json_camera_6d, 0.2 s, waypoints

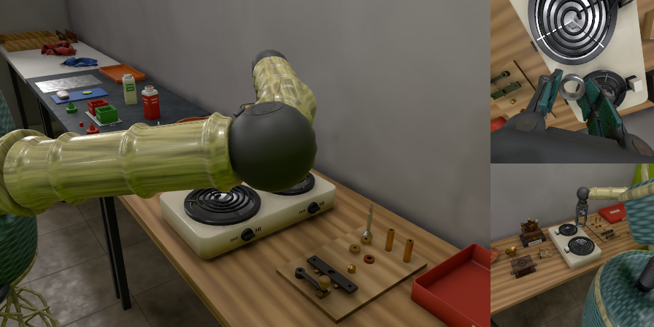R 59 -12 1098, 1 89 45, 12 -44 89, 44. Base. Camera 667, -1 -90 -44
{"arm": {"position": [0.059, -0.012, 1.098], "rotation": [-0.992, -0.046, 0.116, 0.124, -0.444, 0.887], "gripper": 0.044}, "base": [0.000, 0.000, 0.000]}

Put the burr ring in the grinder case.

{"arm": {"position": [0.018, -0.042, 1.135], "rotation": [-0.974, -0.092, 0.208, 0.227, -0.437, 0.870], "gripper": 0.034}, "base": [0.000, 0.000, 0.000]}
